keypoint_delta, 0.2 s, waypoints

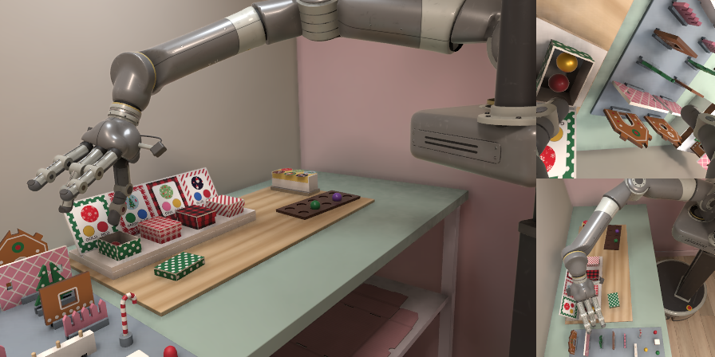R -339 228 767, -29 86 -41, -17 -47 -87, 128, tips 0 -77 175, 30 121 160, 0 75 178, -30 125 157. Base. Camera 371, -1 24 97, 100 5 0

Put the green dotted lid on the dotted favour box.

R517501496509491492505523528t500511500i500503497m500489500r500500499
